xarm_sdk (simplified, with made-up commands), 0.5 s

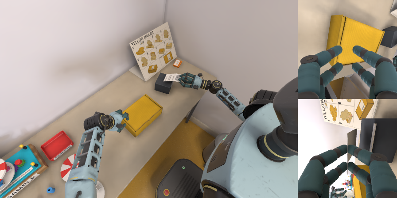R 493 -357 915, 94 34 -6, -6 -3 -100, 0, tips 19 -5 130, 19 6 130, -19 6 130, -19 -5 130. L 536 115 930, 12 -56 -82, 18 -80 58, 17, tips 19 17 131, 19 -17 131, -19 -17 131, -19 17 131. Base. Camera 214 301 1595, 38 -46 -80, -75 -67 3
right.set_servo_cartesian([493.3, -357.3, 915.0, -93.5, -0.5, -70.3])
right.set_gripper_position(0)
right.move_thumb(18.7, -5.1, 130.1)
right.move_index(18.6, 6.1, 130.3)
right.move_middle(-18.6, 5.7, 130.1)
right.move_ring(-18.6, -5.5, 130.2)
left.set_servo_cartesian([535.8, 114.9, 929.5, 144.8, 0.1, 12.6])
left.set_gripper_position(130)
left.move_thumb(18.8, 16.6, 131.1)
left.move_index(18.6, -16.7, 131.1)
left.move_middle(-18.6, -16.6, 131.4)
left.move_ring(-18.6, 16.7, 131.2)
base.move(0.0, 0.0, 0.0)

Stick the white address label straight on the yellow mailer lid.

right.set_servo_cartesian([491.7, -345.0, 941.5, -96.0, -0.4, -70.2])
right.move_thumb(18.7, 5.7, 124.5)
right.move_index(18.6, -10.8, 121.3)
right.move_middle(-18.6, -10.5, 120.6)
right.move_ring(-18.6, 10.9, 120.8)
left.set_servo_cartesian([535.6, 114.8, 929.8, 144.9, 0.0, 12.6])
left.set_gripper_position(134)
left.move_thumb(18.8, 16.9, 131.2)
left.move_index(18.6, -16.9, 131.4)
left.move_middle(-18.6, -16.3, 131.5)
left.move_ring(-18.6, 17.0, 131.6)
base.move(0.1, 0.0, 0.0)
